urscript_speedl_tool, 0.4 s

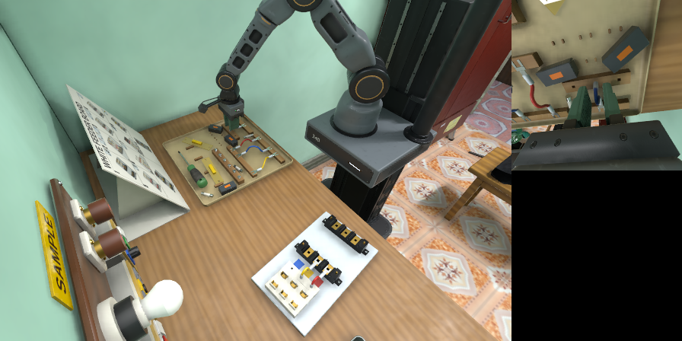R -88 639 860, 0 100 0, -56 0 83, 21. Base. Camera 1484, 0 72 70, 100 0 0

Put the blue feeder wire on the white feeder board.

speedl(in_tool([0.000, 0.000, 0.000, 0.00, 0.00, 0.00]), a=5)
rq_move(226)
set_base([0.000, 0.000, 0.000])
